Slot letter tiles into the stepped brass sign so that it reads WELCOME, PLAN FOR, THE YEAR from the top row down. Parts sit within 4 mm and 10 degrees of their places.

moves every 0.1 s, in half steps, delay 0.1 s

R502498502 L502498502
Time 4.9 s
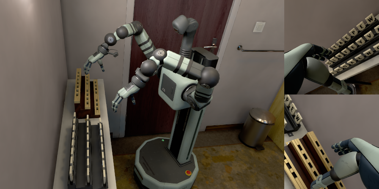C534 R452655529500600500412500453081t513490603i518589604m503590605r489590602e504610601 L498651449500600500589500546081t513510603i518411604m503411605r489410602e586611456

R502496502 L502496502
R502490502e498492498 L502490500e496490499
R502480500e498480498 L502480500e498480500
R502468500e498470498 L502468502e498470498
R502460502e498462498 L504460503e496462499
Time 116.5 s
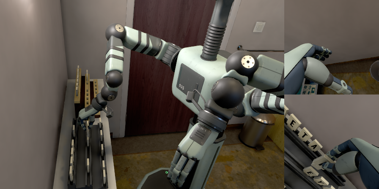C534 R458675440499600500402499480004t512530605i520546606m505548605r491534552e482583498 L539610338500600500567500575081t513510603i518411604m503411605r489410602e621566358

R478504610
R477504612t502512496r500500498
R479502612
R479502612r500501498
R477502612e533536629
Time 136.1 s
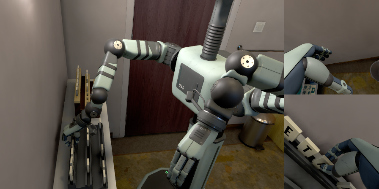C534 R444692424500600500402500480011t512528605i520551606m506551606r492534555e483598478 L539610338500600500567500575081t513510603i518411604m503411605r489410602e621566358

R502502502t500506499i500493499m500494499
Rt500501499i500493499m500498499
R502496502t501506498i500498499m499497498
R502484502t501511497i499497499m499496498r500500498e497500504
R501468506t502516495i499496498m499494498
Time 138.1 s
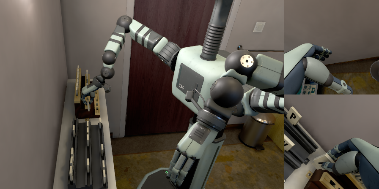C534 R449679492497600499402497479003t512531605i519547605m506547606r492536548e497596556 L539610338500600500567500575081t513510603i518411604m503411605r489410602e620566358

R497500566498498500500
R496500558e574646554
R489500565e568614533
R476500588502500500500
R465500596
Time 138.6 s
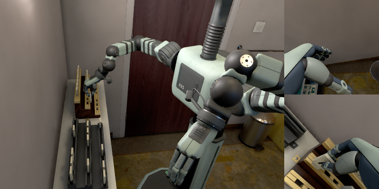C534 R446679511497600498402496478003t512531605i519547605m506547606r492536548e517628570 L539610338500600500567500575081t513510603i518411604m503411605r489410602e620566358

R460502592
R464506572
R473510549
R484510526
hold
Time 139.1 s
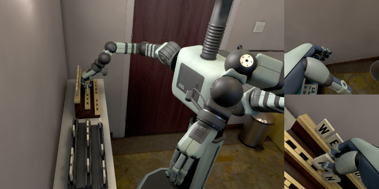C534 R438681530497600498403496478003t512531605i519547605m506547606r492536548e521632572 L539609338500600500567500575081t513510603i518411604m503411605r489410602e620566358

hold
hold
hold
hold
R504498499
hold
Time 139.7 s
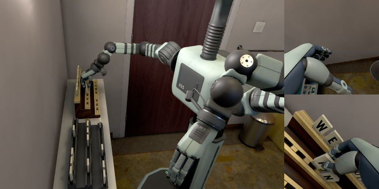C534 R437682531496600499402496478003t512531605i519547605m506547606r492536548e521632572 L539609338500600500567500575081t513510603i518411604m503411605r489410602e620566358

R504498499
hold
hold
R504502501500500502500
R504508503
R504512503502500502500e506514499
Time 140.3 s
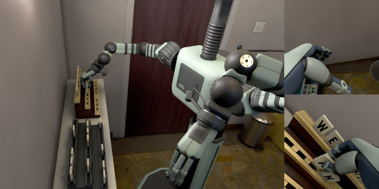C534 R438682531496600499403496478003t512531605i519547605m506547606r492536548e522633572 L539610338500600500567500575081t513510603i518411604m503411605r489410602e620566358

R502514500
R502516498
R502516500
R504516501t500512496i500494498r500501499
R502512500
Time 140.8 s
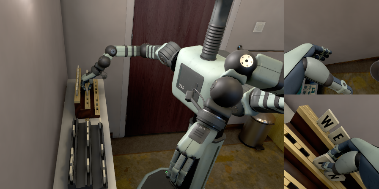C534 R438687531495600500403495478003t512531605i520547605m506547606r492536547e523635571 L539609338500600500567500575081t513510603i518411604m503411605r489410602e620566359

R502508500
hold
hold
hold
Rt500509497i499496499m499495498
Rt500503499i500499499m500498499
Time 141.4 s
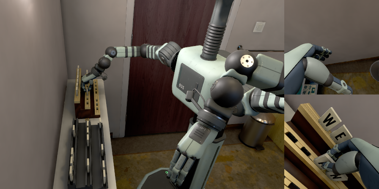C534 R438688531495600500403495478003t512531605i521547605m505547605r492537547e523635571 L539610338500600500567500575081t513510603i518411604m503411605r489410602e620566358

Rt500499500i500501500m500501500
hold
Ri500501500m500501500
Rt500499500i500501500m500501500
Rt500497500i500503500m500503500
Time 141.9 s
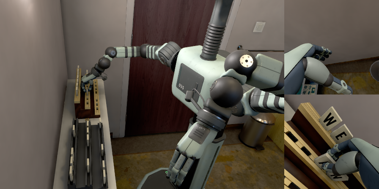C534 R438688531495600500403495478007t512529605i521549605m506549606r492537547e523635571 L539610338500600500567500575081t513510603i518411604m503411605r489410602e620566359

Rt500495500i500505500m500505500r500499502
Rt501497500i499504500r500498505
Rr500498505
R502496500r500498505
R502482500r500499504
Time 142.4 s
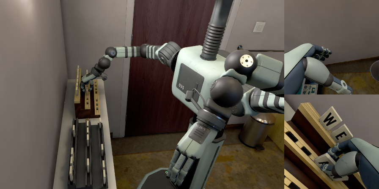C534 R438688531495600500403495478015t513525605i520553605m506554606r492534552e523635571 L539609338500600500567500575081t513510603i518411604m503411605r489410602e620566359

R502468498r500500503
R506464489
R510468473
R513478445
R519488418t500499500i500501500m500501500e459468489
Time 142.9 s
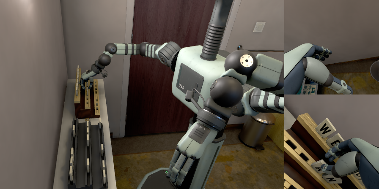C534 R439681525495600500403495478016t513525605i520553605m506554606r492534555e520631571 L539609338500600500567500575081t513510603i518411604m503411605r489410602e620566359

R523496402t500498500i500502500m500502500e442436484
R525500400i500502500e423384474
R526504407e406346449
R524504410500502498500e406356417
R524504406e409392391
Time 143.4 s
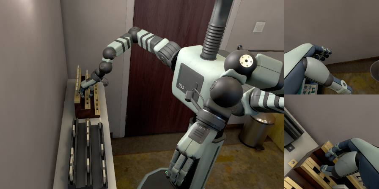C534 R444682500496600500402496479019t513523605i520555605m506556606r492534555e500602560 L539610338500600500567500575081t513510603i518411604m503411605r489410602e620566358

R526504396
R524504394
R524504392498502498500
R524504392
R524504392500502498500
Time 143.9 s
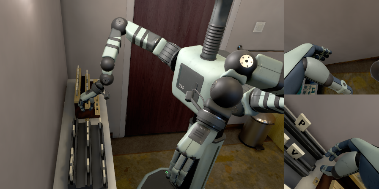C534 R451684472498600500402498479020t513523605i520555605m506556606r492534555e482588527 L539610338500600500567500575081t513510603i518411604m503411605r489410602e620566358

R526506394
R526506394
R526504394e501512387
R524504394500500498500e508518394
R524506396
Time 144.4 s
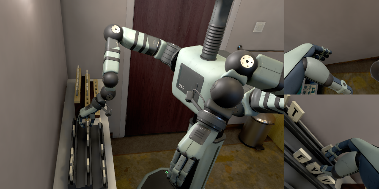C534 R457686443499600500402499480020t513523605i520555605m506556606r492534555e480589495 L539610338500600500567500575081t513510603i518411604m503411605r489410602e621566358

R524506396
R526506394
R526506396
R523510400
R522512408
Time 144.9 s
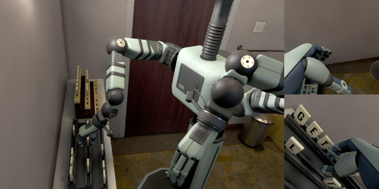C534 R463688415500600501402500480020t513523605i520555605m506556606r492534555e488595469 L539610338500600500567500575081t513510603i518411604m503411605r489410602e621566358

R518512426
R512514451
R505510476
R503504494
hold
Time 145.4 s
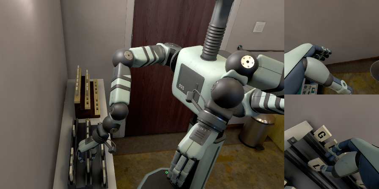C534 R466691403500600501402500480020t513523605i520555605m506556606r492534555e495601459 L539610338500600500567500575081t513510603i518411604m503411605r489410602e621566359

hold
R500498502
hold
R500502502
R499510504
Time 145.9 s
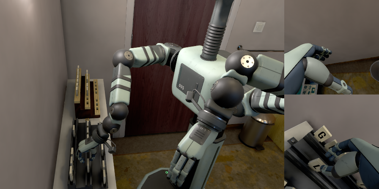C534 R466692403500600500402500479020t513523605i520555605m506556606r492534555e495601459 L539610338500600500567500575081t513510603i518411604m503411605r489410602e621566359

R499518506t500502500m500499500
R499522506i500498500m500498500
R501524504t500503500m500497500
R501520504t500506500i500495500m500494500
R502514502t500506500i500495500m500494500
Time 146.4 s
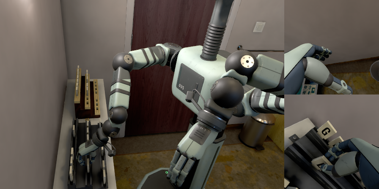C534 R466697403500600500402500480013t513527605i520553605m506552606r492534555e495605458 L539610338500600500567500575081t513510603i518411604m503411605r489410602e621566359

Rt500506500i500495500m500494500
Rt500506500i500494500m500494500
Rt500501500i500494500m500498499
R499496504t500504498i500498499m499497498
R499482504t501509497i499498499m499496498
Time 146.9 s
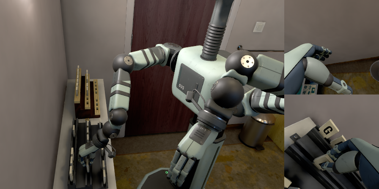C534 R466698403500600500402500480005t513529605i520547606m506547606r492534555e495605458 L539610338500600500567500575081t513510603i518411604m503411605r489410602e621566359

R499462506t501514495i499497498m499494497r500500497e492480511
R498438514t501515495i499495498
R496424532500502500500m500493497
R490428559t501513496r500500498
R483444584i498494498r500500498
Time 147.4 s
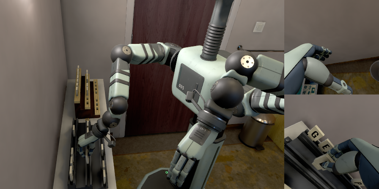C534 R465683409500600500402500480003t513531605i520548606m505547606r492534552e491594466 L539610338500600500567500575081t513510603i518411604m503411605r489410602e621566359

R477466602
R476486610r500500498
R478496610e465486598
R478498610
R478500610500498500500r500501498
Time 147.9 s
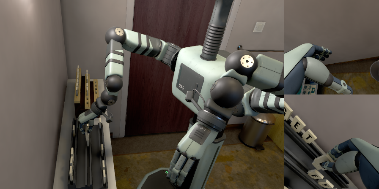C534 R458679437499600500402499480003t513531605i519548606m506547606r492534549e482586491 L539610338500600500567500575081t513510603i518411604m503411605r489410602e621566358

R478500610500498502500
R478500610
R478500610
R478500610498500500500r500501499e510516626
R478500608498500502500e521522634
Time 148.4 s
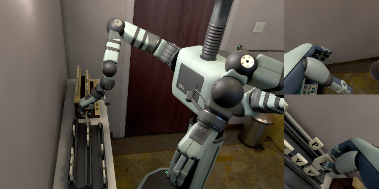C534 R452679465498600499402498479003t513531605i519548606m506547606r492535547e482586522 L539610338500600500567500575081t513510603i518411604m503411605r489410602e621566358

R478500608e533530631
R478500608
R478500608
R478500608500498502500
R478502608
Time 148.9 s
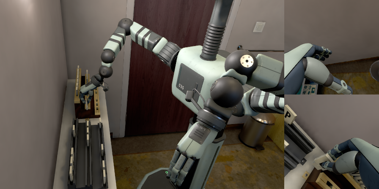C534 R445679493497600499402496479003t513531605i519548606m506547606r492536547e496598556 L539610338500600500567500575081t513510603i518411604m503411605r489410602e620566359

R480504606
R481506598e581624559
R485508587e566598533
R489512567
R495512542
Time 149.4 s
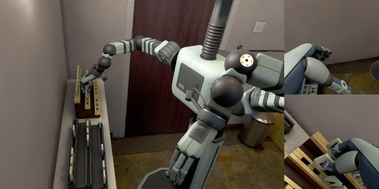C534 R440681518496600499402496479003t513531605i519548606m506547606r492536547e515625571 L539609338500600500567500575081t513510603i518411604m503411605r489410602e620566358

R497506520500500500500
hold
hold
R504500499500498500500
R506504497500492502500
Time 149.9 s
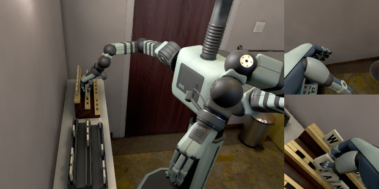C534 R440682520497600499402496479003t513531605i519548606m506547606r492536547e517626571 L539610338500600500567500575081t513510603i518411604m503411605r489410602e620566358

R506506497501488504500
R506510497501492504500
R504512499500496502500
R502516500
R502518500
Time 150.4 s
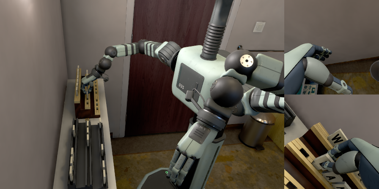C534 R440685520495600499404495473003t513531605i519548606m506547606r492536547e519628571 L539609338500600500567500575081t513510603i518411604m503411605r489410602e620566358

R502516500
R502512500
R502506500
hold
hold
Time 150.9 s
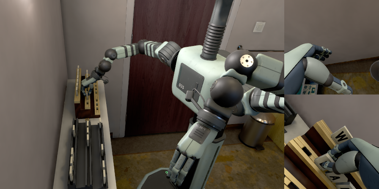C534 R440688520494600499404494473003t513531605i519548606m506547606r492536547e519629571 L539609338500600500567500575081t513510603i518411604m503411605r489410602e620566358

hold
Rt500510497i500495498m499496498
Rt500503499i500498499m500498499
Rt500499500i500501500m500501500
hold
Ri499501500m500501500
Rt500499500i500501500m500501500
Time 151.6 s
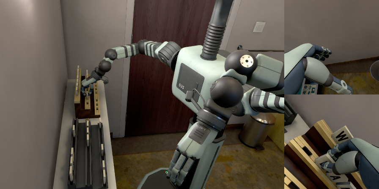C534 R440688520495600499404495473006t513529605i520549606m505548606r492536547e519629571 L539610338500600500567500575081t513510603i518411604m503411605r489410602e620566358

Rt500497500i500503500m500503500
Rt500494500i500505500m500506500r500499502
Rt500496500i500504500m500504500r500498505
Rt500498500i500502500r500498505
Rt500500499m500500499r500499505
